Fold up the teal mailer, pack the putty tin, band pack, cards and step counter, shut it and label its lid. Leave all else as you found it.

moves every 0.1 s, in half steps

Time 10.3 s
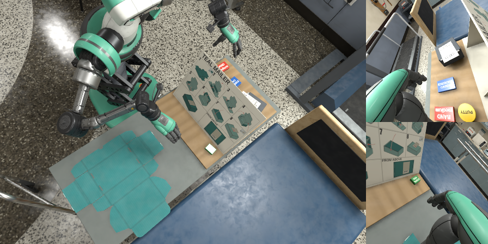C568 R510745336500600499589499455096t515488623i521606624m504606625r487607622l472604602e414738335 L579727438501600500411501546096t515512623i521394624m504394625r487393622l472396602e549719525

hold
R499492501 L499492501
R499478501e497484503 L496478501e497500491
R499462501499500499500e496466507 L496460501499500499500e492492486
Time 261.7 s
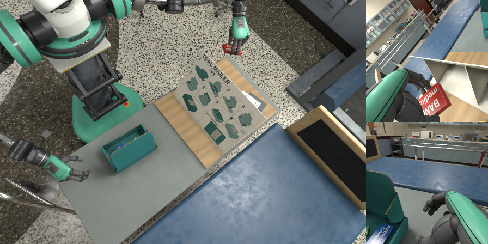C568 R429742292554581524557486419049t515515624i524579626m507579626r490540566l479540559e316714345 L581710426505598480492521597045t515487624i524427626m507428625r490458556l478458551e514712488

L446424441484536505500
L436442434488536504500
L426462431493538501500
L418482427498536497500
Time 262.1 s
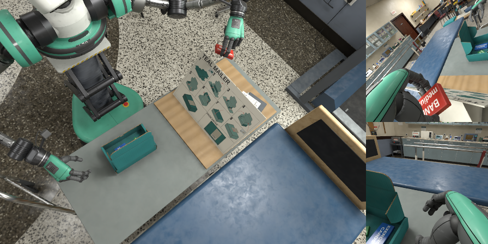C568 R429742292554581524557486419049t515515624i524579626m507579626r490540566l479540559e316714345 L566699412497596473518527594045t515487624i524427626m507428625r490458556l478458551e517709480

L415496427499534496500
L413512431501532494500
L412530436503530490500
L413544441503530488500
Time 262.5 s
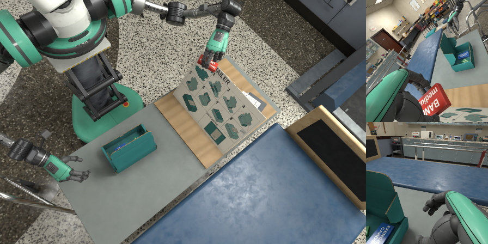C568 R429742292554581524557486419049t515515624i524579626m507579626r490540566l479540559e316714345 L547703397497597476541523588045t515487624i524427626m507428625r490458556l478458551e517715473

L414550445503528488500
L415554447504526489500
L415554447506526488500
L415556447503524488500
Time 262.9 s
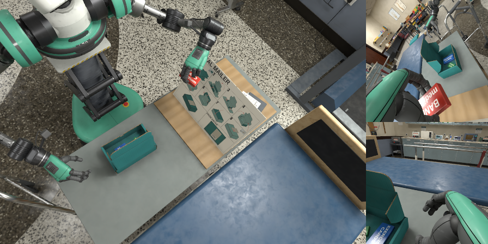C568 R429742292554581524557486419049t515515624i524579626m507579626r490540566l479540559e316714345 L529715386502598479560515579045t515487624i524427626m507428625r490458556l478458551e514722470

L417560448501520489500
L419562449503516490500
L422564449503514490500
L424564448501514492500
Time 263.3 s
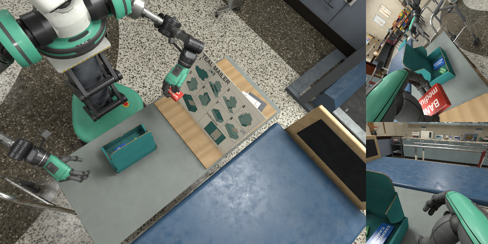C568 R429742292554581524557486419049t515515624i524579626m507579626r490540566l479540559e316714345 L512729374508598481570508571045t515487624i524427626m507428625r490458556l478458551e510728466

L422566449501514492500
L422564449500514490500
L422564449501514489500
L421560445501512492500
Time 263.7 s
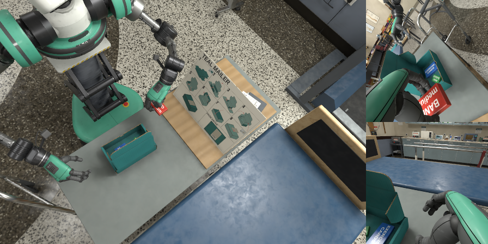C568 R429742292554581524557486419049t515515624i524579626m507579626r490540566l479540559e316714345 L496743363513597481577502564045t515487624i524427626m507428625r490458556l478458551e505734459

L420552440501510494500
L418542437499506496500
L417534433
L417530430
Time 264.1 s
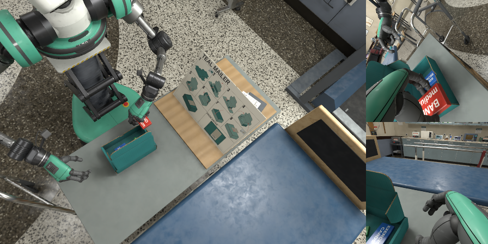C568 R429742292554581524557486419049t515515624i524579626m507579626r490540566l479540559e316714345 L478752349515597481579500561045t515487624i524427626m507428625r490458556l478458551e499738448

L418526427
L419526426
L423528423
L445530416e474480431
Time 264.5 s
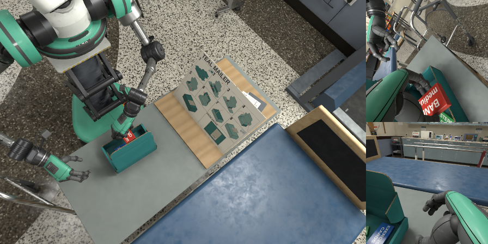C568 R428742292554581524557486419049t515515624i524579626m507579626r490540566l479540559e316714345 L461758332515597481580500561045t515487624i524427626m507428625r490458556l478458551e490739433

L478528403e481464426
L503522419
L506510459
hold
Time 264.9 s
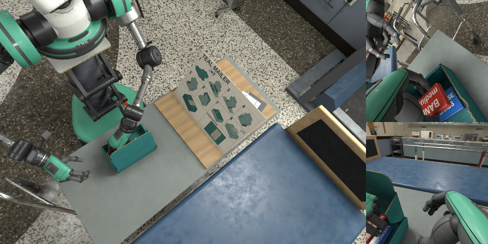C568 R429742292554581524557486419049t515515624i524579626m507579626r490540566l479540559e316714345 L461762319515597481579500561045t515487624i524427626m507428625r490458556l478458551e487733421

hold
L501498502
L502512499
L502534499
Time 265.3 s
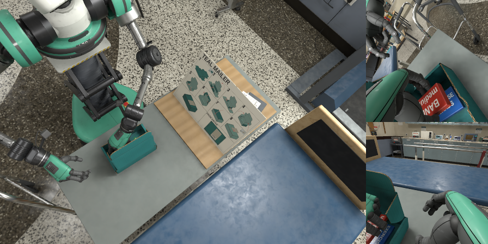C568 R428742292554581524557486419049t515515624i524579626m507579626r490540566l479540559e316714345 L461764319515597481579500561045t515487624i524427626m507428625r490458556l478458551e487734421

L502550499
L502552499
L502546499
L502534499
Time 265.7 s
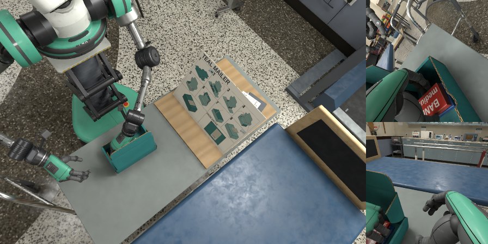C568 R429742292554581524557486419049t515515624i524579626m507579626r490540566l479540559e316714345 L461775319515597481579500561045t515487624i524427626m507428625r490458556l478458551e485736423

L500520500
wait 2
L501500502
hold
Lt501493499i499504499m500503499
Lt500501500i500501500m500501500
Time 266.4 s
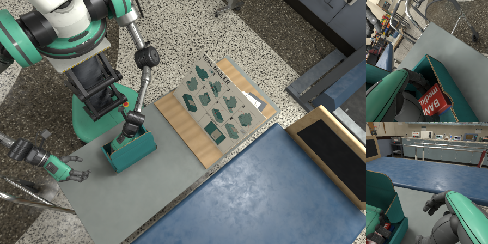C568 R428742292554581524557486419049t515515624i524579626m507579626r490540566l479540559e316714345 L461776319514597481579500561045t515488624i524427626m507427625r490458556l478458551e484737423

Li500499500m500499500
Lt500501500i500498500m500498500
Lt500501500i500497500m500497500
Lt500502500i500497500m500497500
Lt500507500i500487500m500490500r500501504l500501503
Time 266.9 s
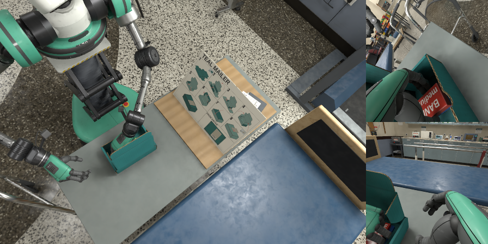C568 R429742292554581524557486419049t515515624i524579626m507579626r490540566l479540559e316714345 L461776319515597481579500561051t515490624i524425626m507424625r490458556l478458551e484737423

Lt500504500i500486499
Lt500501500r500503504l501502506
Lt500497500i500499500r500501505l500501504
L498484501l500500503
